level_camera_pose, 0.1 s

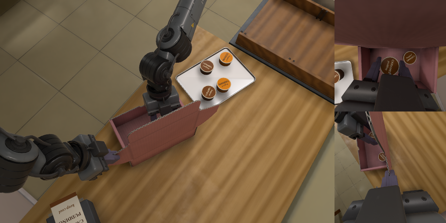R -126 732 195, 43 87 23, 47 0 -88, 2. L 11 827 327, 12 92 -37, -95 0 -31, 50. Base. Camera 1721, 2 91 41, 100 -2 0
R469683299543587523547500412002 L503707332512592463405500469050 B500500500

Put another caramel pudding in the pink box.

R469683299543587523547500412005 L504715329512592464405500469048
